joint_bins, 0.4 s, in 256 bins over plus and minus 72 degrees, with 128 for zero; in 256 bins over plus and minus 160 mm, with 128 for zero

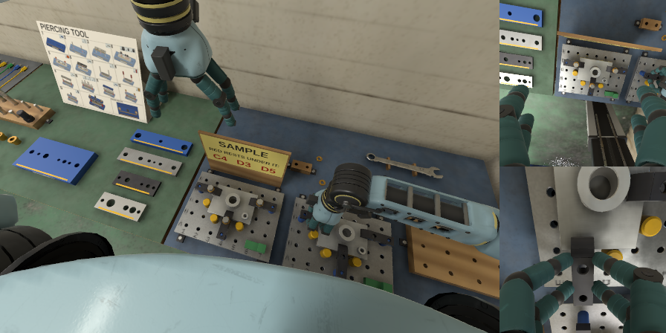R joints 46 55 -81 132 -127 86 84, 300 -156 78, 0 0 -100, -99 14 0, 17, tips 18 -17 130, 19 17 130, -19 17 130, -19 -17 130. L joints 116 48 -87 119 116 -101 164, 362 142 396, 0 0 -100, 0 -100 0, 112, tips 19 66 131, 19 -66 131, -19 -66 131, -19 66 131. Torso joints 831. Base. Camera 119 10 653, 48 7 -87, 15 -99 0

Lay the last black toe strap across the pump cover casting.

127 127 127 126 125 127 128 6 128 128 128 128 128 128 128 128 128 128 128 128 128 128 128 128 128 128 128 255 128 128 128 128 128 128 128 128 128 128 128 128 128 128 128 128
